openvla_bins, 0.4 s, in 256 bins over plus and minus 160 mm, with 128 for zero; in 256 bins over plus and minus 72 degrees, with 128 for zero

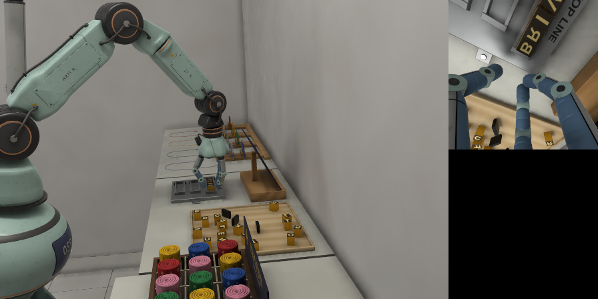R -25 101 1461, 6 95 29, 100 -8 5, 21, tips 0 -38 147, 7 4 147, -7 4 147. Base. Camera 1326, -6 -96 -25

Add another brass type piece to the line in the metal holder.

137 150 44 126 128 127 36 128 128 128 128 128 128 128 128 128 128 128 128
